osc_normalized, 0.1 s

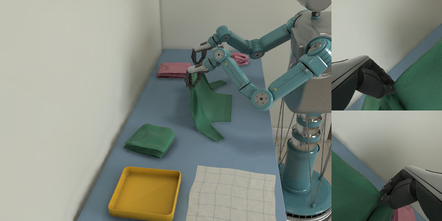R 623 -127 201, 21 0 -98, 98 1 21, 0, tips 15 36 125, 22 51 126, 4 49 127. L 620 145 199, 21 0 -98, -98 -1 -21, 0, tips 15 -37 125, 22 -51 126, 5 -50 126. Base. Camera 441 1649 966, 18 -84 -52, -98 -18 -4

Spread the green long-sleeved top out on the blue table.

[0.020, 0.001, 0.096, -0.001, -0.046, -0.001, 1.00, 0.000, 0.000, 0.000, 0.000, 0.000, 0.000, 0.000, 0.000, 0.000, 0.019, 0.002, 0.097, 0.003, -0.041, 0.000, 1.00, 0.000, 0.000, 0.000, 0.000, 0.000, 0.000, 0.000, 0.000, 0.000, 0.000, 0.000, 0.000]
